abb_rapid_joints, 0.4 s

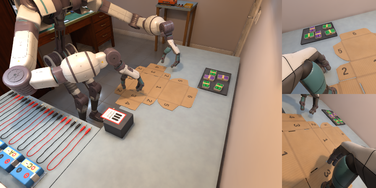R joints 71 50 -60 112 54 -69 28, 669 -153 904, -11 -4 -99, 87 48 -11, 63, tips 21 17 153, 30 99 155, 6 103 154. L joints 67 42 -45 93 54 -78 50, 777 217 910, -24 -32 -92, -95 -14 29, 58, tips 22 -18 153, 30 -96 154, 6 -98 155. Torso joints 494. Base. Camera 1126 -866 1582, -36 66 -66, 88 47 -1
T_ROB_R: MoveAbsJ [71.1,49.9,-60.4,112.2,53.6,-68.5,27.7], vmax, fine, tool0;
T_ROB_R: g_MoveTo 62.9;
T_ROB_R: Set_thumb [21.4,17.2,153.4];
T_ROB_R: Set_index [29.6,98.5,154.6];
T_ROB_R: Set_middle [6.0,102.5,154.3];
T_ROB_L: MoveAbsJ [67.4,42.1,-44.5,93.2,54.5,-78.4,50.4], vmax, fine, tool0;
T_ROB_L: g_MoveTo 58.4;
T_ROB_L: Set_thumb [21.7,-18.3,153.3];
T_ROB_L: Set_index [29.6,-96.4,154.5];
T_ROB_L: Set_middle [5.9,-97.8,154.5];
Set_torso [494.5];
Set_base [0.0,0.0,0.0];

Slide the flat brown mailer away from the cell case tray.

T_ROB_R: MoveAbsJ [71.0,50.4,-61.6,113.8,62.0,-63.5,11.0], vmax, fine, tool0;
T_ROB_R: g_MoveTo 46.7;
T_ROB_R: Set_thumb [21.8,24.2,151.9];
T_ROB_R: Set_index [29.6,93.5,154.1];
T_ROB_R: Set_middle [6.0,98.9,153.8];
T_ROB_L: MoveAbsJ [68.0,39.1,-41.0,84.5,60.3,-75.9,54.0], vmax, fine, tool0;
T_ROB_L: g_MoveTo 60.2;
T_ROB_L: Set_thumb [21.2,-17.1,153.3];
T_ROB_L: Set_index [29.7,-98.6,154.9];
T_ROB_L: Set_middle [5.4,-98.4,154.5];
